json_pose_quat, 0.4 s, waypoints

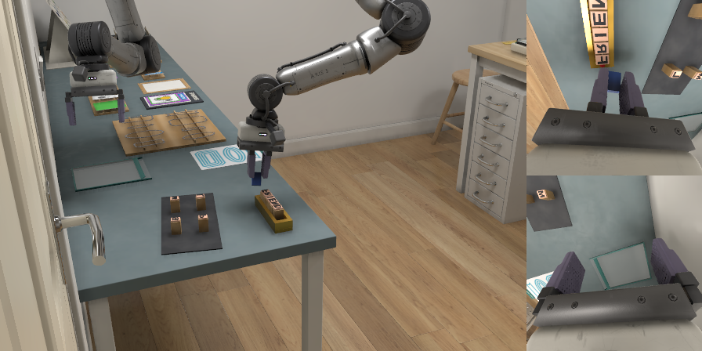R 313 -158 191, 30 8 -95, 33 -94 2, 94. L 318 199 83, 21 -8 -98, 28 -95 14, 19. Base. Camera 1545 415 650, -89 -15 -42, -15 99 -2
{"right": {"position": [0.313, -0.158, 0.191], "rotation": [0.015, -0.973, -0.170, -0.159], "gripper": 0.094}, "left": {"position": [0.318, 0.199, 0.083], "rotation": [0.055, 0.983, 0.149, 0.097], "gripper": 0.019}, "base": [0.000, 0.000, 0.000]}

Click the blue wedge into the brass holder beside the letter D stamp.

{"left": {"position": [0.398, 0.249, 0.081], "rotation": [0.062, 0.965, 0.206, -0.149], "gripper": 0.013}}
